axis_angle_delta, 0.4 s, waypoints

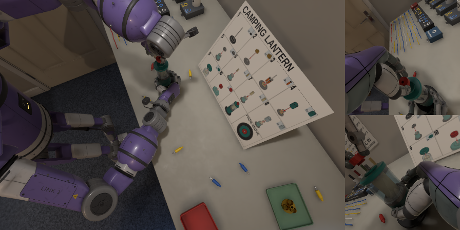R 521 -5 52, -1 95 -33, 100 1 0, 49, tips 16 14 124, 25 78 126, 7 78 126, -10 43 56. L 522 3 175, 0 1 -100, 21 -98 -1, 18, tips 16 -30 124, 24 -63 125, 6 -64 125, -10 -43 55. Base. Camera 457 -393 681, 5 32 -94, 93 -37 -8

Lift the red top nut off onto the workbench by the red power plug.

right position: 0.0 0.0 0.5; rotation: -0.91 0.40 0.05 0.2; gripper: 3.4; thumb: -0.1 2.7 -0.5; index: -0.2 -1.4 -0.2; middle: -0.1 -1.4 -0.3; ring: 0.0 -0.1 0.1
left position: 3.3 5.6 -0.7; rotation: 0.00 0.00 -1.00 13.2; gripper: 0.3; thumb: 0.0 -1.3 -0.4; index: -0.1 0.6 -0.2; middle: 0.0 0.7 -0.3; ring: 0.0 0.1 0.1
